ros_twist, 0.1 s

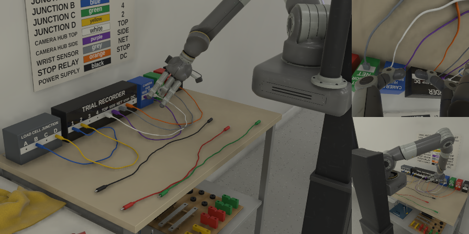R 677 -123 88, 45 21 -87, -35 93 4, 21, tips 0 -23 158, 30 128 154, 0 21 160, -30 124 157. Base. Camera -388 1323 761, 52 -76 -40, -82 -58 3

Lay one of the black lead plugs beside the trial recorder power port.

twist: {linear: {x: -0.086, y: 0.216, z: 0.006}, angular: {x: -0.01, y: 0.03, z: 0.46}}
gripper: {position: 0.020}
thumb: {thumb_x: 0.000, thumb_y: 0.000, thumb_z: 0.000}
index: {index_x: 0.000, index_y: 0.000, index_z: 0.000}
middle: {middle_x: 0.000, middle_y: 0.000, middle_z: 0.000}
ring: {ring_x: 0.000, ring_y: 0.000, ring_z: 0.000}
cmd_vel: {linear: {x: 0.000, y: 0.000}, angular: {z: 0.00}}
